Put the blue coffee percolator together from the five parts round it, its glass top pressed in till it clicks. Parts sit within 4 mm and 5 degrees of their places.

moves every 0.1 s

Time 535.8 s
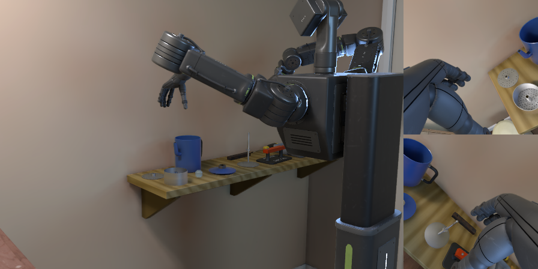C511 R565553713500600500430500571081t513490603i518589604m503590605r489590602l476588586e654494678 L473548646500600500570500429081t513510603i518411604m503410605r489410602l476412586e478503553

R501499499 L501499499
B501499495
B504497484
B508495468
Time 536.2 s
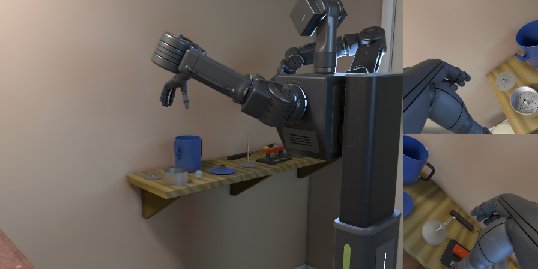C511 R570552714500600500432500574081t513490603i518589604m503590605r489590602l476588586e656494678 L476548650500600500568500426081t513510603i518411604m503410605r489410602l476412586e478502557

R501501501 L501500501 B511493454
B513491442
B515489435
R502499499 B516488432
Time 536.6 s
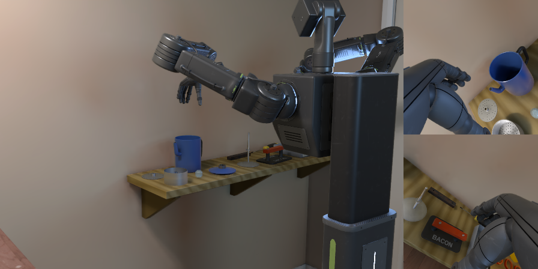C511 R595553725500600500447500585081t513490603i518589604m503590605r489590602l476588586e672494673 L490548679500600500553500415081t513510603i518411604m503410605r489410602l476412586e475503584

B516488433
B514489437
B512491446
B510493458
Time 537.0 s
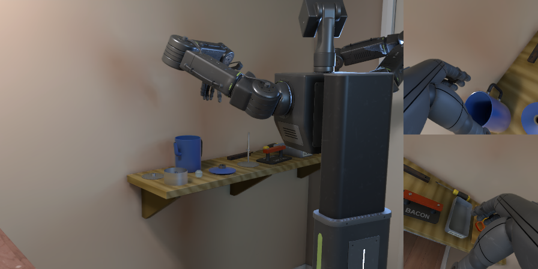C511 R622553731500600500463500593081t513490603i518589604m503590605r489590602l476588586e689494665 L511548704500600499537500407081t513510603i518411604m503410605r489410602l476412586e478502614

B507496472
B503498488
hold
hold
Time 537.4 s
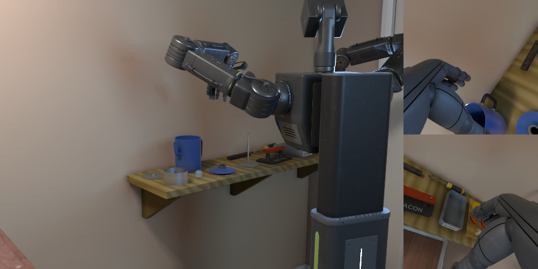C511 R626553731500600500466500594081t513490603i518589604m503590605r489590602l476588586e693494662 L515548708500600500534500406081t513510603i518411604m503410605r489410602l476412586e480503622

hold
hold
hold
hold
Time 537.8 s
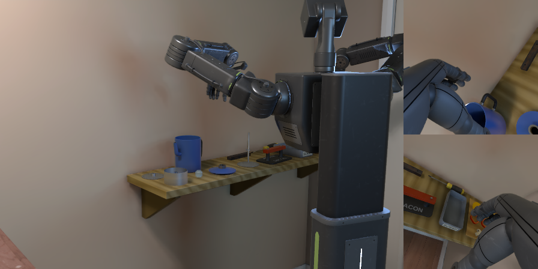C511 R626553731500600500466500594081t513490603i518589604m503590605r489590602l476588586e693494662 L515548708500600500534500406081t513510603i518411604m503410605r489410602l476412586e480503622

Li501500500r500506501l500501500
Lm501500500r500528499l501515506
Li502500500r501552479l504541500
Lm502500500r502548457l506552479
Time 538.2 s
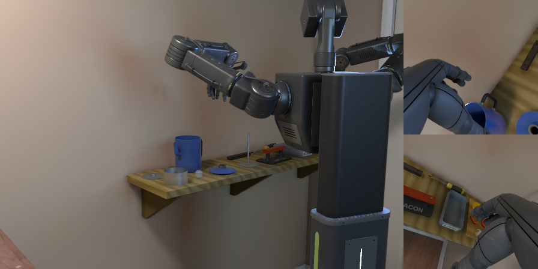C511 R626553731500600500466500594081t513490603i518589604m503590605r489590602l476588586e693494662 L515548708500600500534500406081t513510603i519411604m504410605r492453592l479442591e480503622

Lr500527459l504537462
Lr500504476l501514466
Lr501499491l500501482
hold
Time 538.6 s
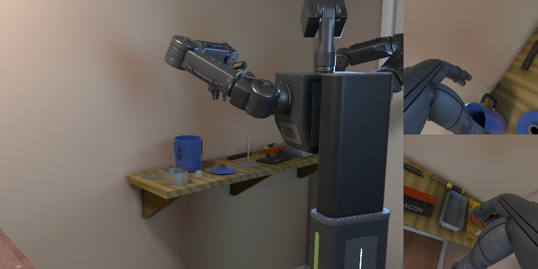C511 R626553731500600500466500594081t513490603i518589604m503590605r489590602l476588586e693494662 L515548708500600500534500406081t513511603i520411604m505410605r491466557l481467552e480503622

L502502501500501500500t500495501i500508501m500505500r501500497l501500497
L508507505500503500500t500490501i500513501m500511500r500500499l501500499
L515514511500505500500t500488501i500514500m500512500
L521521518500506500500t500487500i500511500m500512500
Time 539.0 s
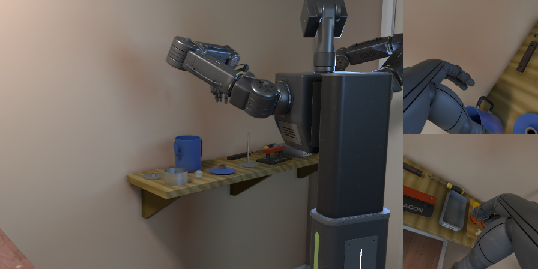C511 R626553731500600500466500594081t513490603i518589604m503590605r489590602l476588586e693494662 L518551711500600499530499405064t513500605i520425605m505422605r492466556l482467550e481503625

L526527523500506500500t500488500i500512500m500512500
L530531526501507500500t500488500i500513500m500512500
L532533527501507500500t500487500i500512500m500512500e521511535
L533533527501507500500t500489500i500512500m500512500
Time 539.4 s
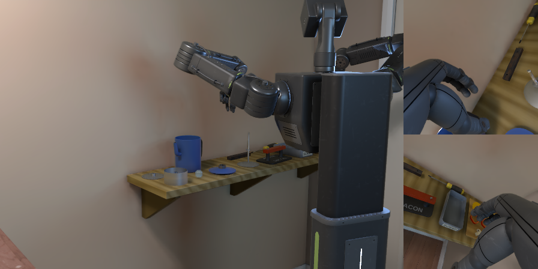C511 R626553731500600500466500594081t513490603i518589604m503590605r489590602l476588586e693494662 L529562720500600499522499403034t513485605i520440605m505437605r492466556l482467550e487507636

L533533527501506500500t500490500i500505500m500512500
L533534527501506500500t500492500i500505500m500505500
L532533527501506500500t500497500m500504500
L530531525501507499500t500499499m500502499
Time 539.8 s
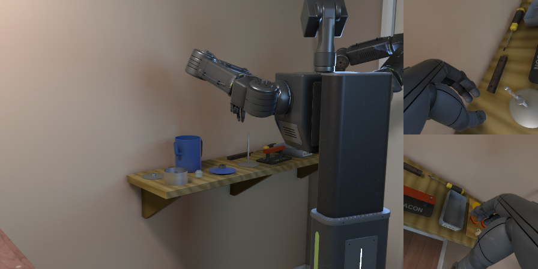C511 R626553731500600500466500594081t513490603i518589604m503590605r489590602l476588586e693494662 L540574731499600499515499401018t513477605i520446605m505445605r492466556l482467550e496513648

L526526522501507499500t501489496i499507498m500508497r500500498l500500499e524519524
L521521517501507499500t500499500i500501500m500501500r500500499l500499500e520515518
L514515512501505500500t501491498i500504499m500504499r500500499l500500499
L507508506501503500500t501486496i499506498m499506498r500500497l500500498
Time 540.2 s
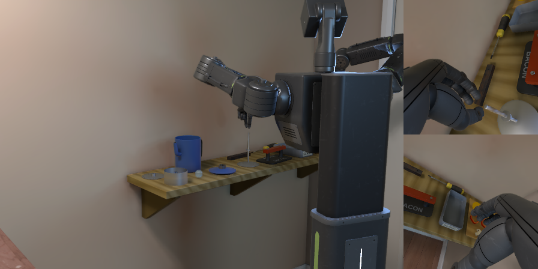C511 R627553731500600500466500594081t513490603i518589604m503590605r489590602l476588586e693494662 L548582737500600500507500400007t513470603i520450605m505450604r492466555l482467550e503518655

Lt500503501i500497500m500498501r500500501l500500501
Ll500500501
Lt499511503r500500502
hold
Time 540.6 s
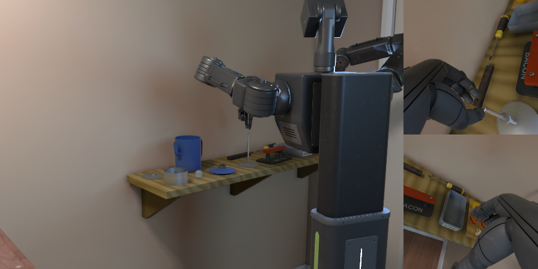C511 R626553731500600500466500594081t513490603i518589604m503590605r489590602l476588586e693494662 L548582737500600500507500400015t513474604i520447605m505447605r492466555l482467550e504519655

Lm500499500
hold
L499498497
hold
hold
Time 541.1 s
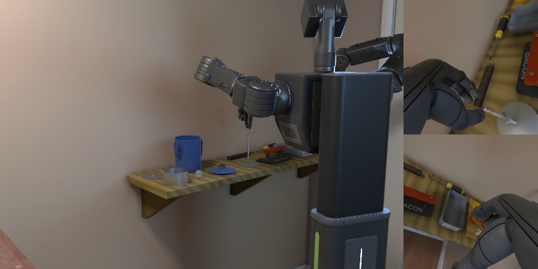C511 R626553731500600500466500594081t513490603i518589604m503590605r489590602l476588586e693494662 L548582737500600500507500400016t513475604i520447605m505447605r492466555l482467550e504519655

L499499498
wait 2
L499507499
L499516499
L499522499
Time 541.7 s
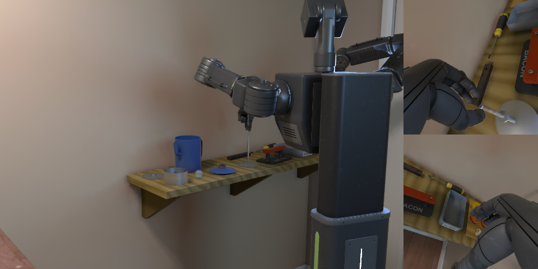C511 R627553731500600500466500594081t513490603i518589604m503590605r489590602l476588586e693494662 L548585737500600500507500400016t513475604i520447605m505447605r492466555l482467550e503520656

L500522499
L500519498500500500500
L500515498
L499509498
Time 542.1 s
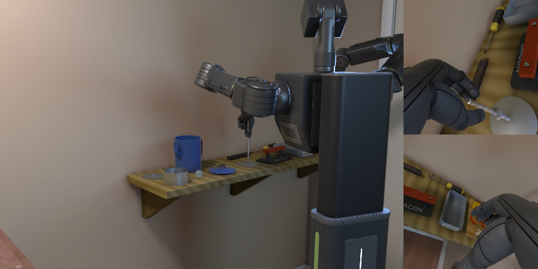C511 R627553731500600500466500594081t513490603i518589604m503590605r489590602l476588586e693494662 L548592737500600500507500400016t513475604i520447605m505447605r492466555l482467550e504524657

hold
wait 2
Lt500498500i500501500m500503500
Lt500495500i500503500m500505500
Lm500505500
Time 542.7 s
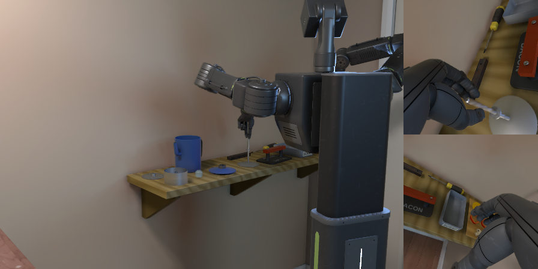C511 R627553731500600500466500594081t513490603i518589604m503590605r489590602l476588586e693494662 L547593737500600500507500400012t513473604i520448605m505449605r492466555l482467550e504525657

Lt500496500i500504500m500505500
Lt500496500i500504500m500505500
Lt500496500i500504500m500505500
Lt500496500i500504500m500505500
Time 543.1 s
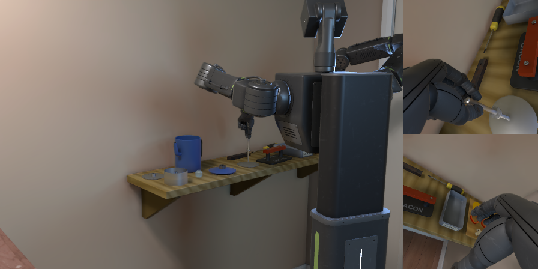C511 R626553731500600500466500594081t513490603i518589604m503590605r489590602l476588586e693494662 L547593737500600500507500400002t513469605i520452605m505455606r492466555l482467550e504525657

Lt500501500i500504500m500501500
Lt500498499i500500499m500501499
Lt500496498i500500499m500502498r500500499l500500499
Lt500495499m500502499r500500498l501500498
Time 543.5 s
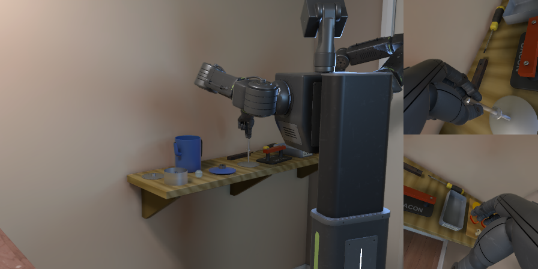C511 R627553731500600500466500594081t513490603i518589604m503590605r489590602l476588586e693494662 L547593737500600500507500400001t513468604i520453605m505456605r492466555l482467550e504525657

L497493498i500501500
L493486496i499502500r500500498
L486477494i499503499l500499499e491486492
L479470491r500499499e486482487
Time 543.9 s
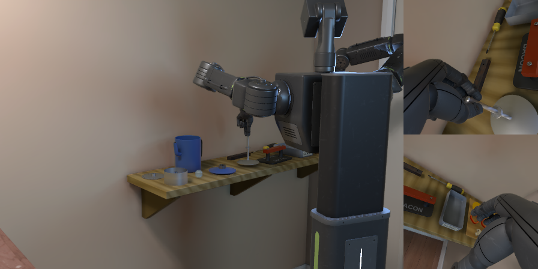C511 R627553731500600500466500594081t513490603i518589604m503590605r489590602l476588586e693494662 L545589736500600500507500400000t513467604i520452605m505457605r492466553l482467548e502523655

L470463489e480480481
L464458487e476480476
L460456485
L458456485
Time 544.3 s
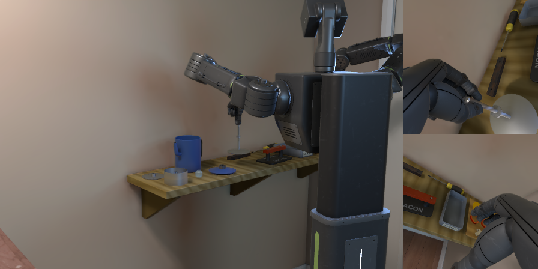C511 R626553731500600500466500594081t513490603i518589604m503590605r489590602l476588586e693494662 L534575733500600500507500400000t513467604i520453605m505458605r492465552l482466547e494515647

L457457484
L456458484
L455460484
L453464483e482492472
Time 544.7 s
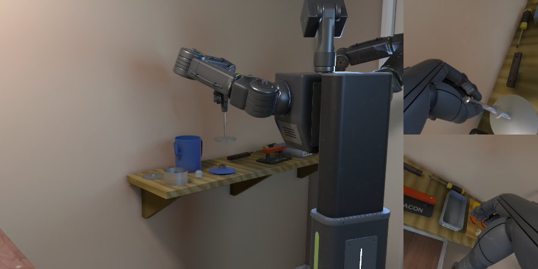C511 R626553731500600500466500594081t513490603i518589604m503590605r489590602l476588586e693494662 L519560727500600500506500400000t513467604i520453605m505458605r492465552l482466547e485511637

L450469482m500499501e482495472
L448475481e482500473
L447484481e483504475
L449493482
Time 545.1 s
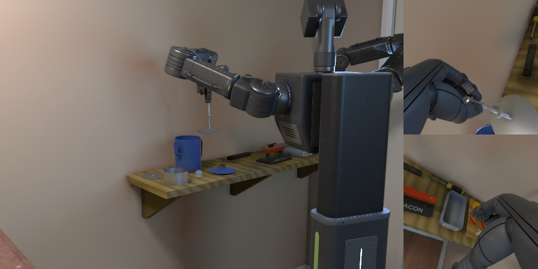C511 R626553731500600500466500594081t513490603i518589604m503590605r489590602l476588586e693494662 L500551721500600500506500400000t513467604i520453605m505457606r492465552l482466547e478511626

L455500484
L462505486
L470508488
L477509491
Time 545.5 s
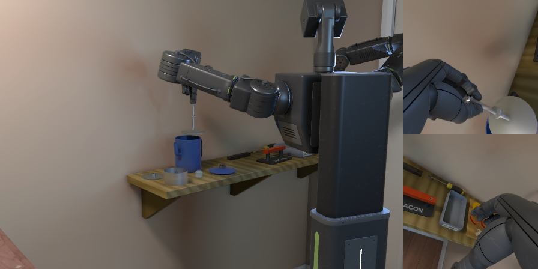C511 R626553731500600500466500594081t513490603i518589604m503590605r489590602l476588586e693494662 L486553717500600500506500400000t513467604i520453605m505457606r492465552l482466547e474514619

L484507493
L490504496
hold
L499500498
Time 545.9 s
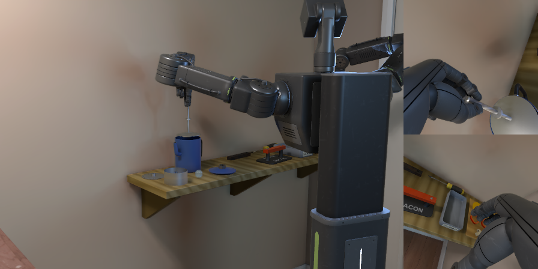C511 R626553731500600500466500594081t513490603i518589604m503590605r489590602l476588586e693494662 L481555715500600500507500400000t513467604i520453605m505457606r492465552l482466547e472516618

hold
hold
hold
hold
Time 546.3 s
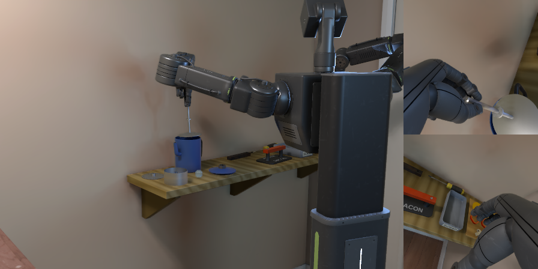C511 R626553731500600500466500594081t513490603i518589604m503590605r489590602l476588586e693494662 L481555715500600500507500400000t513467604i520453605m505457606r492465552l482466547e472516617

hold
hold
L501499499
hold
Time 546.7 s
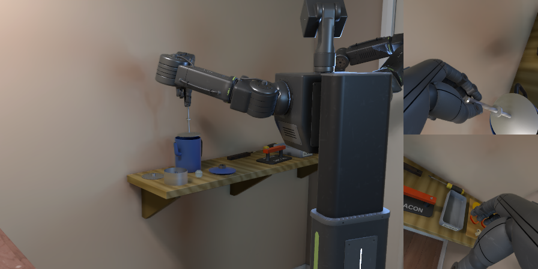C511 R626553731500600500466500594081t513490603i518589604m503590605r489590602l476588586e693494662 L481555715500600500507500400000t513467604i520453605m505457606r492465552l482466547e472516617

hold
L498503498
L496508497
L496511497
